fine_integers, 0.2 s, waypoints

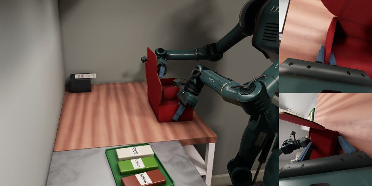R 516 -239 90, 19 86 -47, 46 -50 -74, 84. L 461 28 22, 49 6 -87, 11 -99 -1, 9. Base. Camera 655 1067 508, -4 -94 -34, -100 4 0
51605,-23880,8954,-20587,-3894,-4902,8361,46064,2832,2227,-29972,-1644,-7924,938,0,0,0

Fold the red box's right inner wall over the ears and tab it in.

49939,-23614,8509,-21237,-3723,-5081,5624,46068,2795,1324,-29939,-1469,-8144,894,7,-15,-3
